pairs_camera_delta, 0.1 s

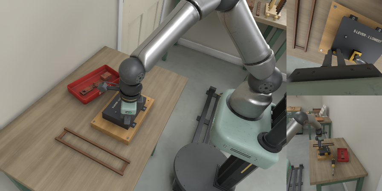R -59 85 729, -12 69 71, -1 -72 69, 14. Camera 665, 12 -69 -72

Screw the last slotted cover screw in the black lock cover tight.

grip=-14
